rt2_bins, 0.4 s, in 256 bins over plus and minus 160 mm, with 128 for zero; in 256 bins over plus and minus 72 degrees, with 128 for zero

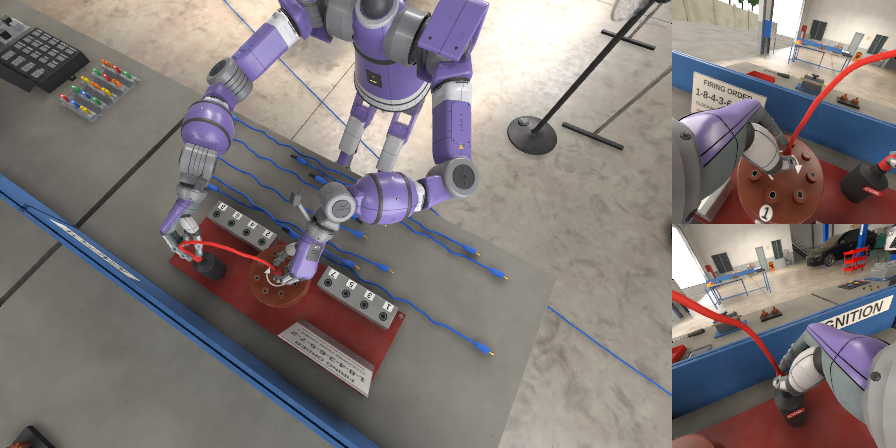R 770 -99 163, 41 58 -71, 82 -57 1, 1, tips 16 35 125, 18 58 126, 7 43 73, -10 40 65. L 695 101 162, 40 -57 -71, -82 -57 0, 9, tips 16 -29 125, 15 -65 126, 6 -43 74, -10 -40 66. Base. Camera 770 321 871, -32 -21 -92, -52 85 -1

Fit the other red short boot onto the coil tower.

0 128 128 113 128 128 128 254 130 143 117 131 114 115 128 128 126 128 128 126 128 128 128 128 128 128 231 128 128 128 128 128 128 128 128 128 128 128 128 128 128 128
